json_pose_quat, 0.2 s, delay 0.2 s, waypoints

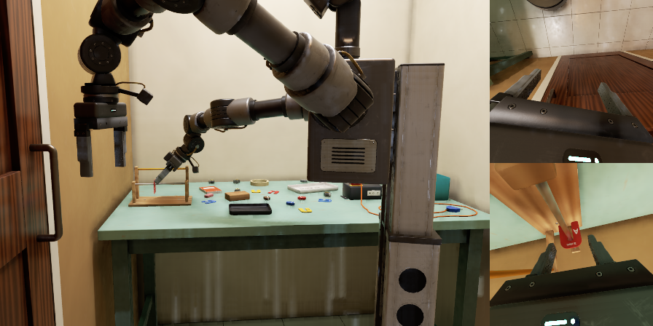R 761 -432 106, 66 21 -72, -30 95 0, 62. L 512 372 294, 0 0 -100, 0 100 0, 110. Base. Camera 86 1073 416, 20 -97 -15, -98 -21 0
{"right": {"position": [0.761, -0.432, 0.106], "rotation": [0.369, -0.140, 0.917, 0.059], "gripper": 0.062}, "left": {"position": [0.512, 0.372, 0.294], "rotation": [0.001, 0.000, -1.000, 0.000], "gripper": 0.110}, "base": [0.000, 0.000, 0.000]}

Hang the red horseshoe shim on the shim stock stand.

{"right": {"position": [0.738, -0.440, 0.182], "rotation": [0.369, -0.142, 0.917, 0.060], "gripper": 0.109}, "left": {"position": [0.512, 0.373, 0.295]}}
